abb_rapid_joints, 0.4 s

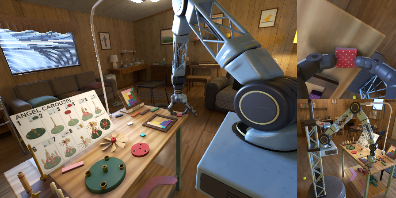R joints 24 41 -15 115 17 27 98, 524 -353 11, -4 -2 -100, -85 -52 4, 32, tips 0 -30 158, 30 118 162, 0 25 160, -30 118 163. Torso joints 471. Base. Camera 91 484 493, 62 -71 -35, -77 -64 -7
MoveAbsJ [23.9,41.0,-15.2,115.0,16.9,27.2,97.9], vmax, fine, tool0;
g_MoveTo 31.7;
Set_thumb [0.0,-29.9,157.6];
Set_index [30.3,118.4,162.5];
Set_middle [0.0,25.2,159.8];
Set_ring [-30.3,118.1,162.8];
Set_torso [471.1];
Set_base [0.0,0.0,0.0];

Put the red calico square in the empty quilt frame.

MoveAbsJ [19.2,35.2,-17.9,117.8,17.9,28.1,103.9], vmax, fine, tool0;
g_MoveTo 16.5;
Set_thumb [0.0,-28.7,157.5];
Set_index [30.3,111.2,167.4];
Set_middle [0.0,20.9,158.5];
Set_ring [-30.3,114.5,165.7];
